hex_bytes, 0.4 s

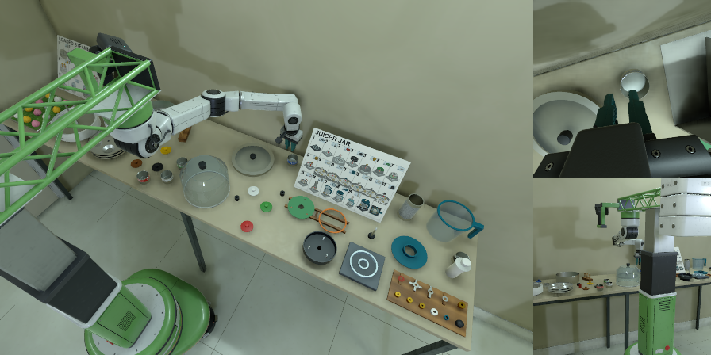R 163 1050 1014, 8 99 12, 84 0 -54, 20. Base. Camera 1977, 3 79 62, 100 -4 0

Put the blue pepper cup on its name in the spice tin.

7B07EF9B38207EC806C9D800800800
